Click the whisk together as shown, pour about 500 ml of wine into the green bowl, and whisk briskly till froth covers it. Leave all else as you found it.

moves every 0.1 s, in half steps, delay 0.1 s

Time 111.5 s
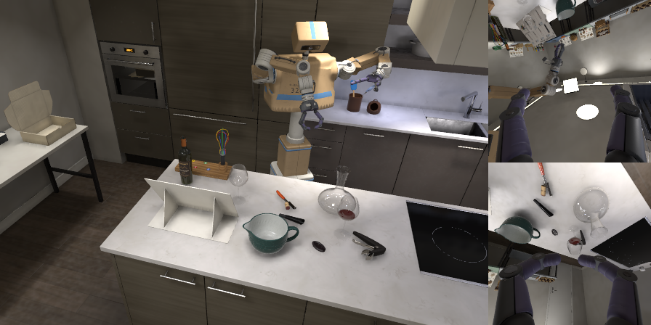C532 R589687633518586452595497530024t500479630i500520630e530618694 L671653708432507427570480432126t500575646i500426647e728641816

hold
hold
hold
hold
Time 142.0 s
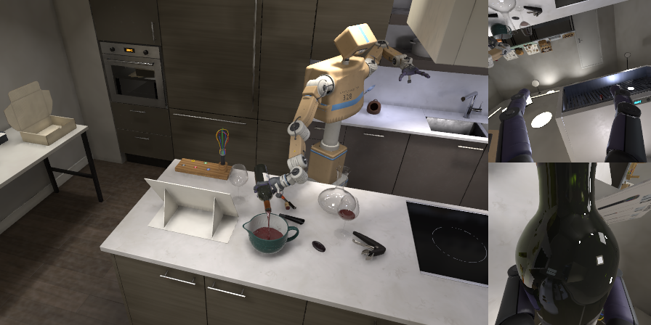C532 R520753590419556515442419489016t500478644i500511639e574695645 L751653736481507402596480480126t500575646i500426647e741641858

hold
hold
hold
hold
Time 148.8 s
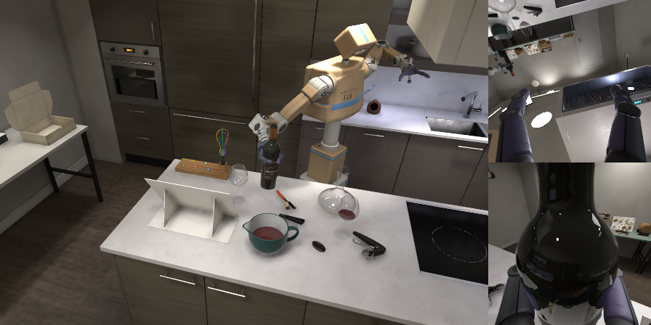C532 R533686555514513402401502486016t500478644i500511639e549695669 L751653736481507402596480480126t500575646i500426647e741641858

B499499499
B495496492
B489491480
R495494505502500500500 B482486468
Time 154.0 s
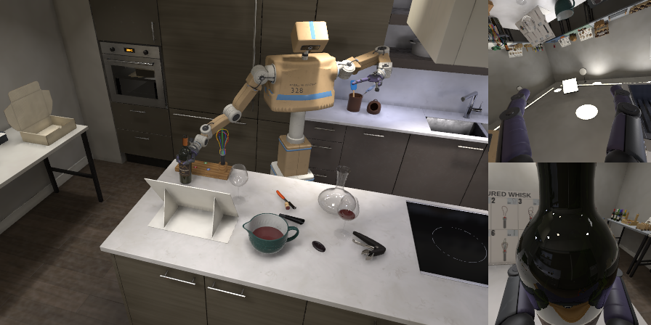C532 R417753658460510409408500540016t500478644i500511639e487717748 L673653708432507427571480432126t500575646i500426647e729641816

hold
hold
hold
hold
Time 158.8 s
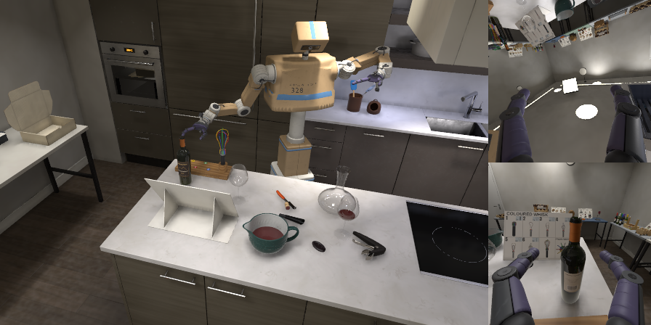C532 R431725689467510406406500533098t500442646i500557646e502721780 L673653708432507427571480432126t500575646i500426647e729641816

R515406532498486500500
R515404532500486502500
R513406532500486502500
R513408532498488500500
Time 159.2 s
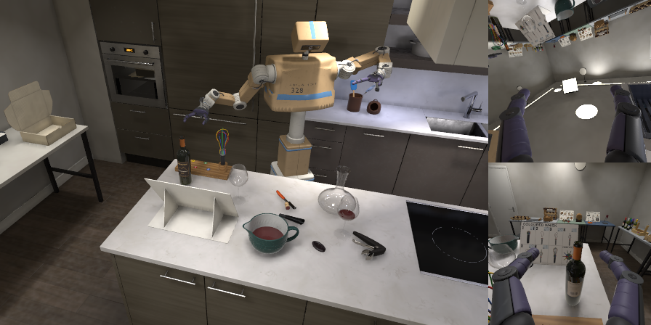C532 R435705697476510403403500524098t500442646i500557646e497714789 L673653708432507427571480432126t500575646i500426647e729641816

R514414528498488500500
R512438521500490500500
R508460512
R503480505498498500500
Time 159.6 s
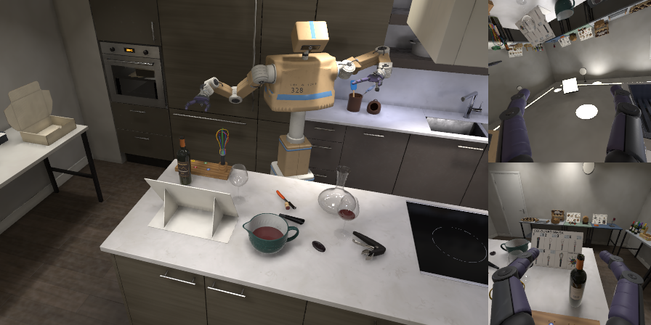C532 R437690702483511402401500517098t500442646i500557646e491705796 L673653708432507427571480432126t500575646i500426647e729641816

hold
hold
R498500500
hold
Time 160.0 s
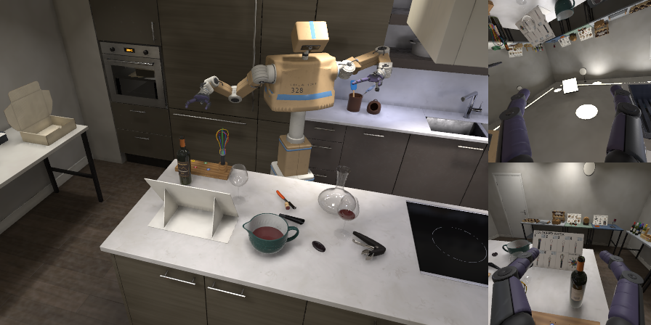C532 R438688702484510402401500516098t500442646i500557646e491705796 L673653708432507427571480432126t500575646i500426647e729641816

B500500501
B502501507
B506502519
B509504532
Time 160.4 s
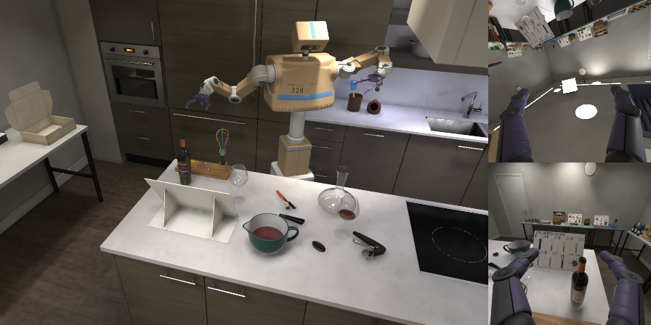C532 R439688700486510402401500515098t500442646i500557646e491705795 L674653709433507426572480433126t500575646i500426647e729641817

B512506543
B516508554
B518509563
B519510570
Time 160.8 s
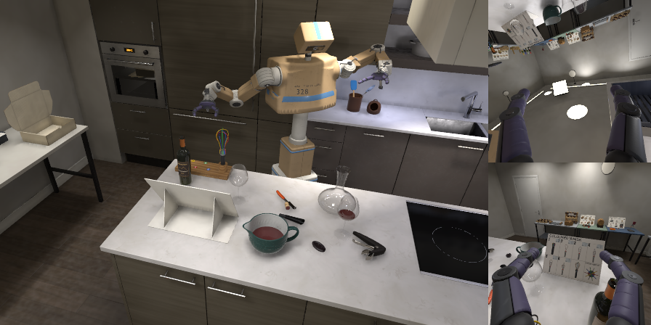C532 R455688673500510400400500500098t500442646i500557646e493705778 L687653716444507417581480444126t500575646i500426647e726641829

B520510573
B522510576
B522510576
B521511575
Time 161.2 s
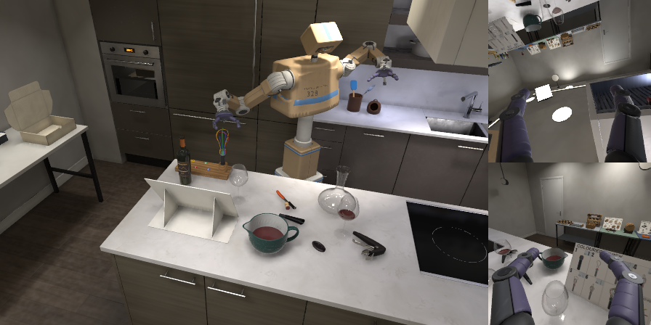C532 R488688637522510403402500478098t500442646i500557646e501705748 L704653730464507407591480463126t500575646i500426647e718641848

B519510569
B517508562
B515507553
B513506543
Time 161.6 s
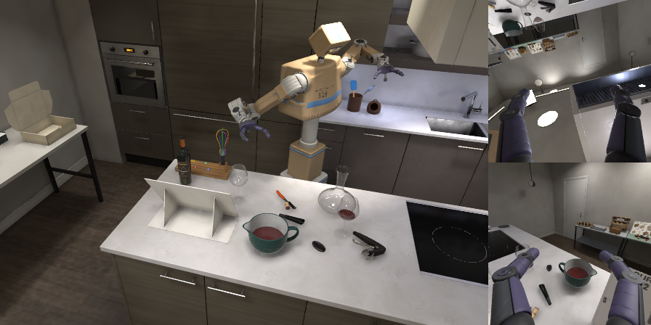C532 R523688612540510409409500460098t500442646i500557646e515705722 L717653746483507402596480482126t500575646i500426647e706641865

B509504531
B505502518
hold
hold
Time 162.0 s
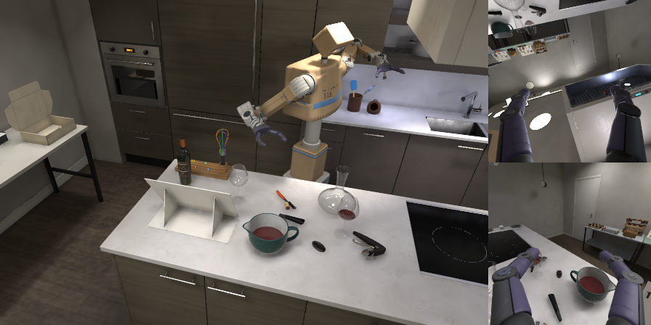C532 R539688604548510413412500452098t500442646i500557646e523705711 L721653753491507401598480490126t500575646i500426647e699641872

hold
hold
hold
hold
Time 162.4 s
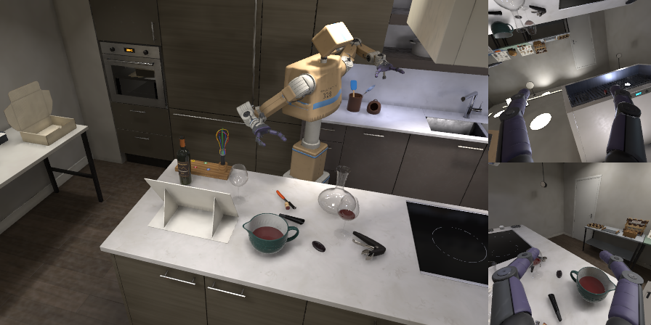C532 R538688604548510413412500452098t500442646i500557646e523705710 L721653753491507401597480490126t500575646i500426647e699641872

R500500500 L500500500
R500510500e497508503 L500510500e500508500
R500524500e497520505 L500524500e500522498
R500536500e497532505 L500536500e500532498
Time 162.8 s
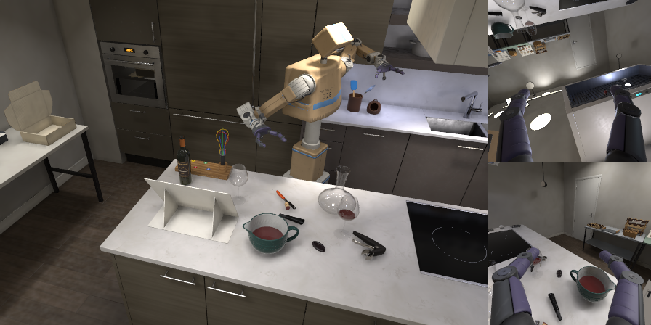C532 R538690604548510413412500452098t500442646i500557646e523705711 L721655753491507401597480490126t500575646i500426647e699641872

R500546500e499538506 L500546500e500538498
R500548500e501540506 L500548498e502540498
R500546500e499540504 L500546498e502540498
R500538498e498538502 L500540500e500538500
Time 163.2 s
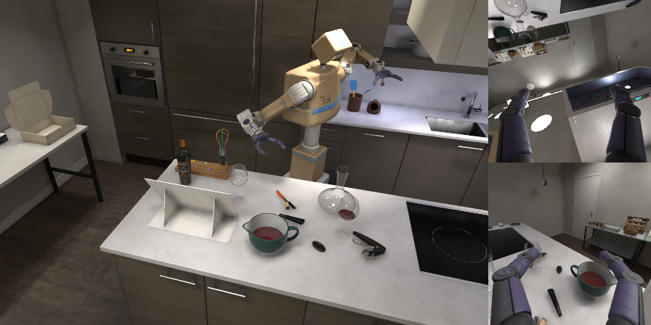C532 R538700604547510413412500452098t500442646i500557646e523713712 L721665752491507401597480490126t500575646i500426647e699649872

R500536498e498538502 L500538500e498538500
R500540500e500538502 L500538500e500540500
R500540500e499538504 L500538500e500538500
R500538500e497538503 L500538500e500538500
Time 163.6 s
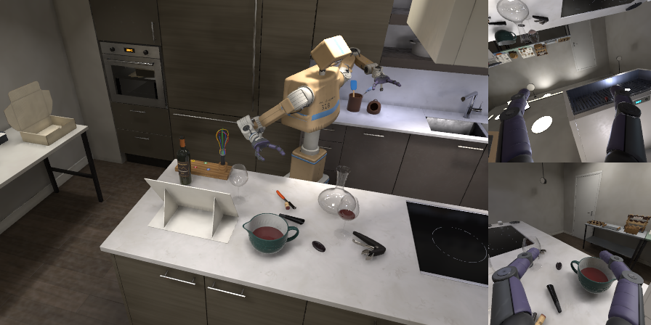C532 R538709604547510413412500452098t500442646i500557646e523721713 L721674753491507401597480490126t500575646i500426647e699658872

R502538500e498538502 L500540500e500540500
R502536500e498536502 L500536500e500538500
R500534500e496534501 L500532500e498536500
R500522500e494528501 L500522500e498532500
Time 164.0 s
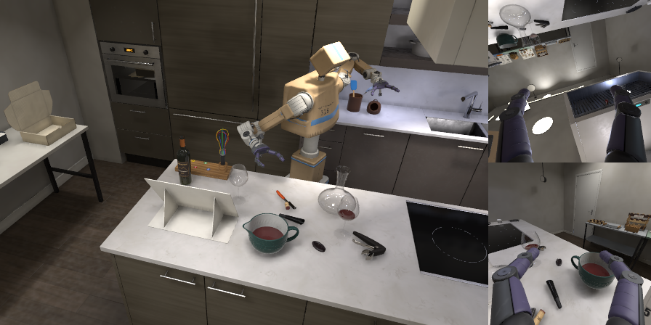C532 R538718604547510413412500452098t500442646i500557646e522729713 L721682753491507401597480490126t500575646i500426647e699666872

Re496514501
hold
hold
hold
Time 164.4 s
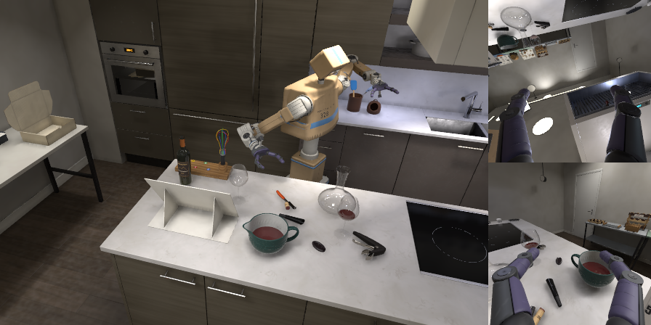C532 R538720604547510413412500452098t500442646i500557646e521733713 L721684753491507401597480490126t500575646i500426647e699670872

hold
R493486503490504506500t500506500i500492501
R486468507479508512500t500510500i500487501
R475444513464512521500t500510500i500488500
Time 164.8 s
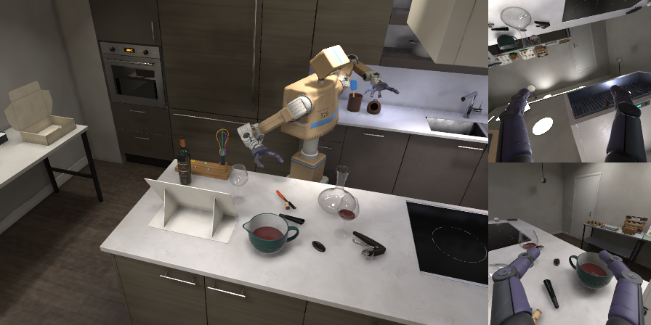C532 R537718604545507411411495454091t500445646i500554647e522733714 L721684753491507401597480490126t500575646i500426647e699670872

R465426519450518530500t500507500i500489500
R458416521441524536500t500505500i500489500
R456418521441528536500t500505500i500495500
R456430521442534538500t500506500i500495500
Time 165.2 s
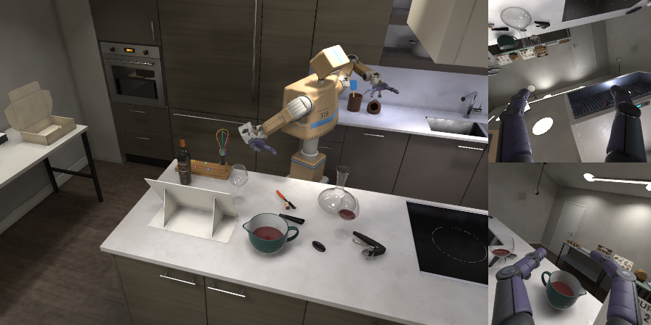C532 R529701608533482407411462475068t500455646i500540647e527738717 L721684753491507401597480490126t500575646i500426647e699670872

R458442521446542539500t500507500 L500498498
R460454524451546536500t500502500i500491499
R462462522453550534500t500514498i500475494
R462468522457556533500t500506499i500492499
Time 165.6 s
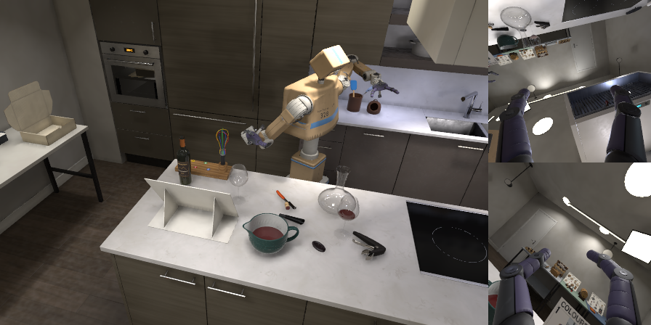C532 R520689613514454412425437521055t500461646i500533646e536746716 L721684753491507401597480490126t500575646i500426647e699670872

R464474523464558531500t500501500i500507501
R464476524469564528500t500495501
R466480525474568525500
R469484526480570524500t500498500
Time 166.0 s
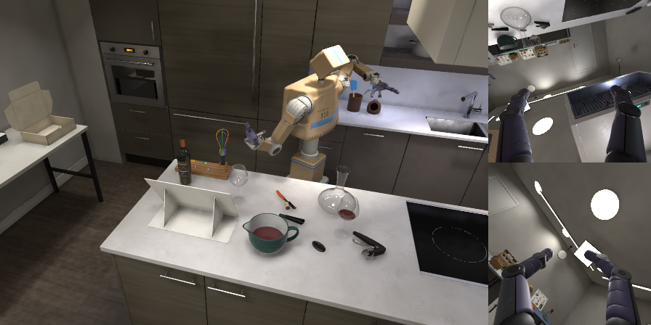C532 R511683619490434426461434564052t500465646i500533646e549755711 L721684753491507401597480490126t500575646i500426647e699670872

R471488526485572521500
R471490528490574516500
R475494529495576511500
R477498530500576508500
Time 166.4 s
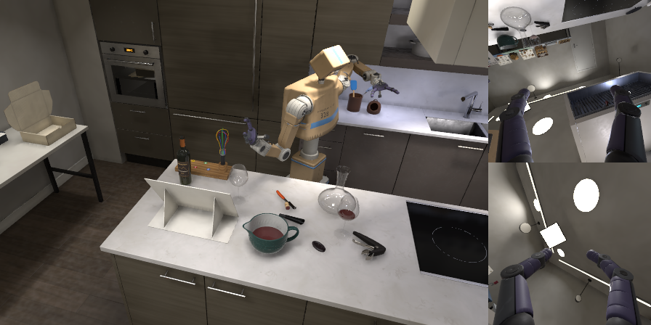C532 R505680626465424445510439578055t500463646i500535647e562760702 L721684753491507401597480490126t500575646i500426647e699670872

R477500530505576507500
R479502530510574502500e562498443
R480506532513576495500e565494441
R482510535518574492500e560490444
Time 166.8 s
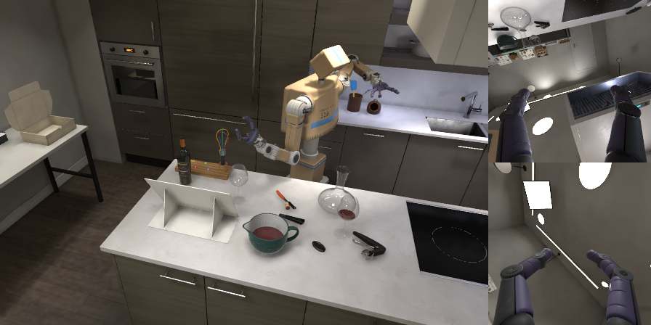C532 R499681633443425468552436557055t500463646i500535647e575761691 L721684753491507401597480490126t500575646i500426647e699670872

R484512535521572490500
R483514537526572485500
R486516534526564483500
R491512522519540488500
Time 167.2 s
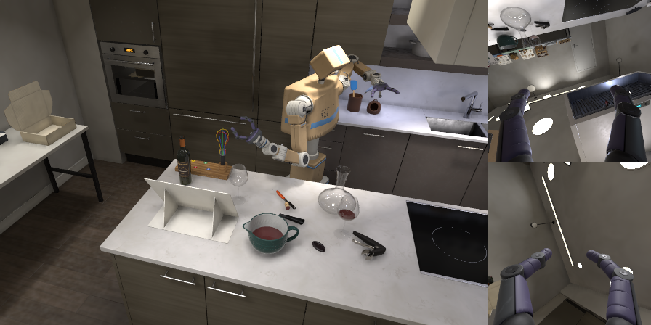C532 R496684641425434491565425512055t500463646i500535647e586758679 L721684752491507401598480490126t500575646i500426647e699670872

R496504507507514495500
hold
hold
hold
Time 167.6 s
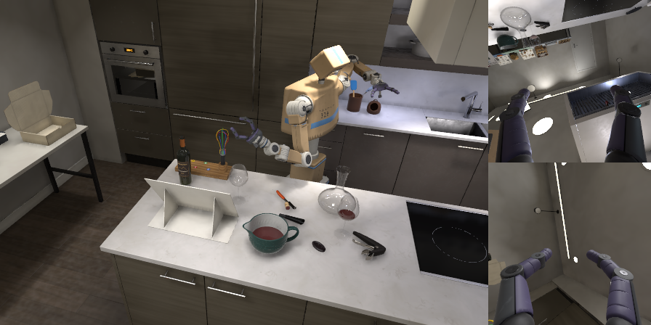C532 R495685643422437496563422500055t500463646i500535647e589756676 L721684753491507401597480490126t500575646i500426647e699670872

hold
R496500499
hold
R496500499
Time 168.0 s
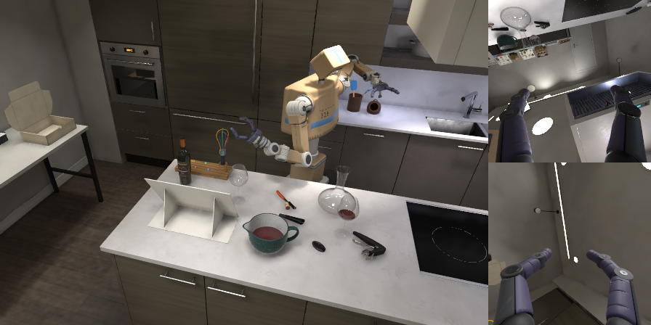C532 R495686643422437496563422501055t500463646i500535647e589756676 L721684752491507401597480490126t500575646i500426647e699670872

R498500500
hold
hold
R494510517513526489500
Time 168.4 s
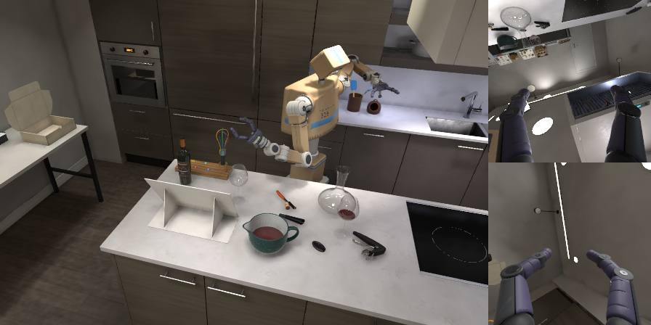C532 R496686643423437496563422501055t500463646i500535647e589756676 L721684752491507401597480490126t500575646i500426647e699670872

R490522533530552476500
R489528539538560470500
R491530541538558468500
R491534541541554464500
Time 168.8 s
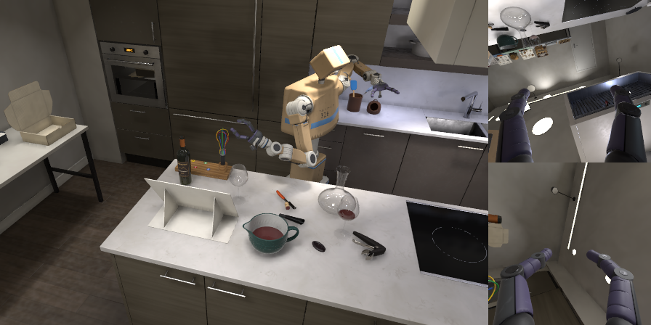C532 R494691650414450513543417464055t500463646i500535647e594753670 L721684752491507401598480490126t500575646i500426647e699670872

R493538541544548461500
R492540543545546457500
R494544542545546455500
R494556542546542453500
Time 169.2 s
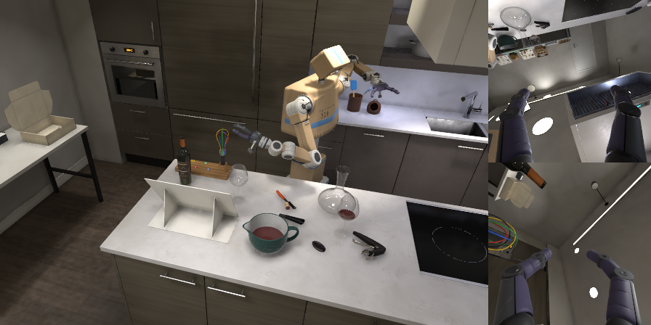C532 R493700659410469531500429429055t500463646i500535647e599747663 L721684752491507401597480490126t500575646i500426647e699670872

R494566542544536451500
R494576544545532447500
R495584540545528447500
R497592538543526448500
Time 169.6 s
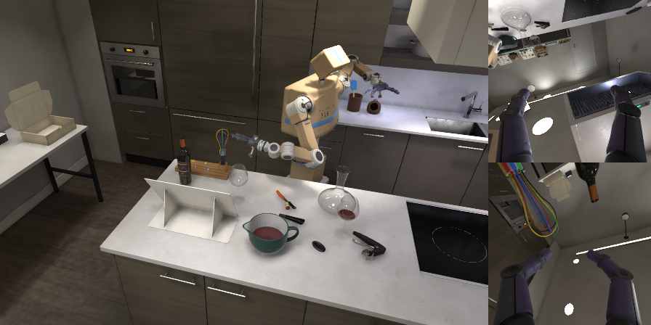C532 R492716668413488547459465416055t500463646i500536647e601743658 L721684752491507401597480490126t500575646i500426647e699670872

R496590534537522455500
R497592524524514468500
R497592512512508484500
R499596506504504493500e501506506
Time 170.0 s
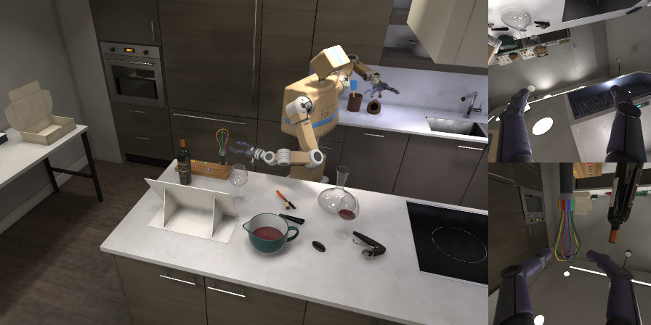C532 R492736675418499557443498418055t500463646i500536647e600743657 L721684752491507401597480490126t500575646i500426647e699670872

R497594503e499504506
R498590502
R498576502
R498550500
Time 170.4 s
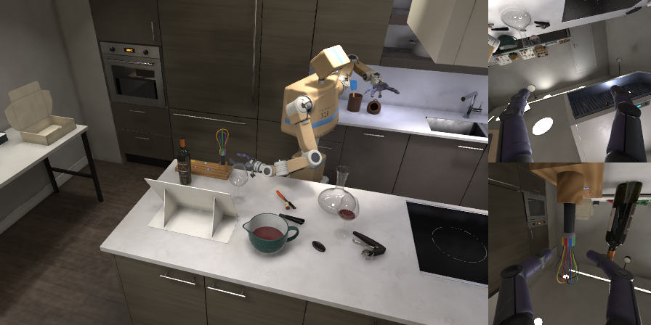C532 R492756675419499558442500419055t500463646i500536647e598745659 L721684752491507401597480490126t500575646i500426647e699670872

R498526500
R498512502
R498506502
hold
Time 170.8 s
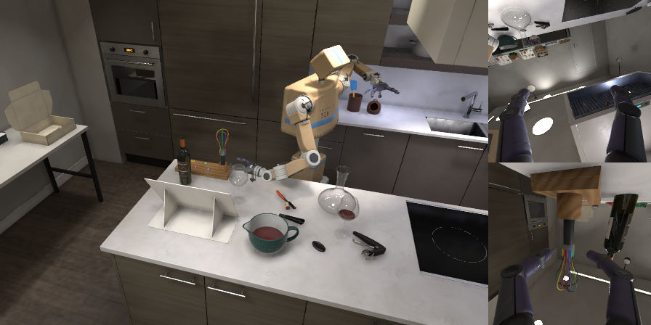C532 R492762675419500558442500419055t500463646i500536647e597745659 L721684752491507401597480490126t500575646i500426647e699670872

hold
hold
R490498508t500505500i500495500
R478498517
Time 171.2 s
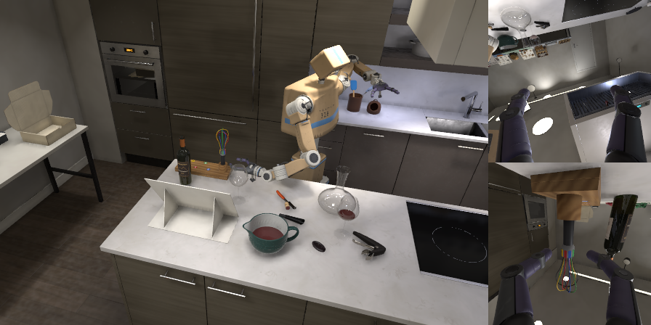C532 R492762675419500558442500419055t500463646i500535647e597745659 L721684752491507401597480490126t500575646i500426647e699670872

R462498530t500505500i500495500
R452496538t500504499i500494499
R450496538t500516496i500477493
R455496535t500505499i500492498
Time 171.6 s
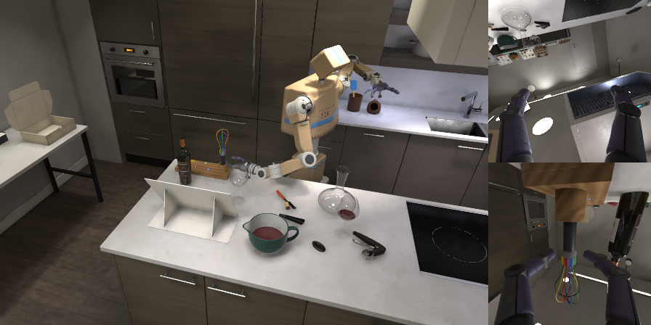C532 R484762682419500558442500419042t500470645i500528646e592748661 L721684752491507401597480490126t500575646i500426647e699670872

R463498528500498498500t500517495i500476492
R470498522t500494503i500510504
R478498514
R486500509t500490503i500517505
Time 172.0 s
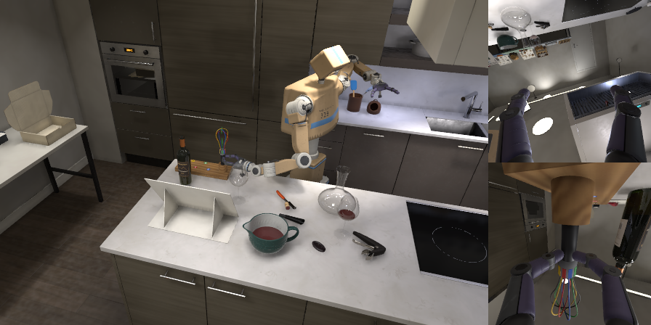C532 R477762687418500558442500418020t500479644i500516644e586751664 L721684752491507401597480490126t500575646i500426647e699670872

R490498506i500507501
hold
hold
Rt500505500i500495500
